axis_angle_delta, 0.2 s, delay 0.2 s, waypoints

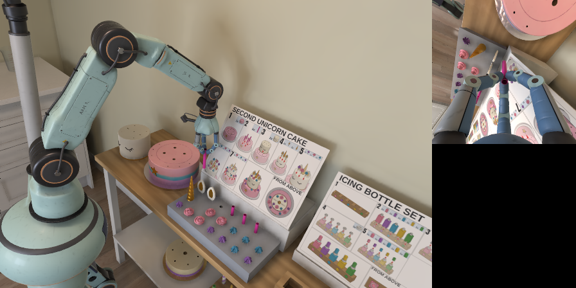R 493 43 185, 0 -1 -100, 96 27 0, 6, tips 0 -10 146, 10 6 146, -10 6 146. Base. Camera 58 -828 845, 41 74 -54, 90 -43 8

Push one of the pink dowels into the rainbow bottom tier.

position: -1.8 11.5 -0.2; rotation: 0.79 0.19 -0.59 0.9; gripper: 0.0; thumb: 0.0 1.0 -0.5; index: -1.2 -0.7 -0.8; middle: 1.3 -0.8 -0.8
base: 0.0 0.0 0.0
